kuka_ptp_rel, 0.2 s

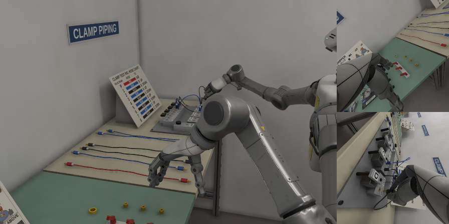R joints 39 56 7 43 -87 76 55, 740 -586 951, 71 -10 -69, 20 98 7, 0, tips 17 39 134, 18 62 135, 7 49 68, -11 47 60. L joints -12 70 48 135 81 -97 27, 403 528 1052, 0 0 -100, -100 0 0, 104, tips 9 10 133, 25 -112 135, 7 -113 135, -11 -113 131. Torso joints 649. Base. Camera 120 1146 1469, 43 -85 -32, -89 -45 -1

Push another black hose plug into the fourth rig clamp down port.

R: GRIP(0.4)
